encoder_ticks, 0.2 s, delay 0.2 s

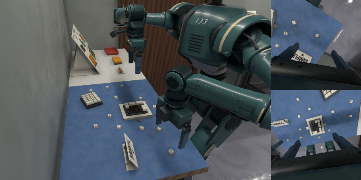R joints 92 20 -79 113 -84 100 -87, 352 -22 246, 0 0 -100, 0 -100 0, 110. L joints 43 75 -53 135 -101 89 -108, 302 274 121, -2 -6 -100, -27 96 -5, 110. Torso joints 412. Base. Camera 536 677 540, -23 -84 -50, -97 25 3
3090,2279,1149,3330,1091,3186,1059,110,2538,2902,1444,3586,899,3065,815,110,412,0,0,2048

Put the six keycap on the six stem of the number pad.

3090,2279,1150,3330,1091,3187,1059,110,2644,2836,1327,3587,860,3094,836,110,412,0,0,2048
